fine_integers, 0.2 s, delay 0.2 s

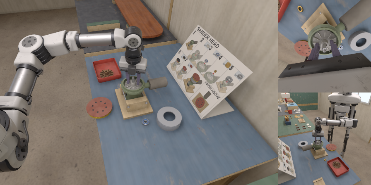R 737 -166 945, 0 0 -100, 25 -97 0, 35. Base. Camera 184 -419 1512, 64 26 -73, 40 -92 3
73659,-16586,94516,-31148,-4035,5,3514,0,0,0

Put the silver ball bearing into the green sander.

73652,-16580,96789,-31143,-4049,17,3505,21,-5,1
